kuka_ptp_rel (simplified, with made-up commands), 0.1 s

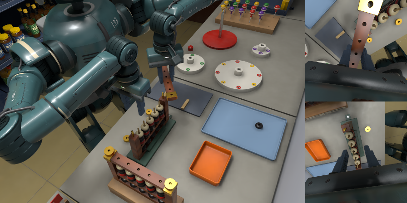R joints 101 34 -79 120 -73 100 -12, 340 -91 206, 0 1 -100, -98 -17 0, 42. L joints 110 34 -90 125 109 -89 51, 319 85 188, 1 0 -100, -64 -77 0, 25. Torso joints 377. Base. Camera 743 -386 744, -51 47 -72, 74 67 -8

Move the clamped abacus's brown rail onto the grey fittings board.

R: PTP_REL {A1 -1.00, A2 -2.66, A3 -1.23, A4 -1.67, A5 -1.86, A6 -1.09, A7 0.56}
L: PTP_REL {A1 -0.22, A2 2.81, A3 -0.63, A4 2.15, A5 -0.69, A6 0.26, A7 2.83}
L: GRIP(12.0)
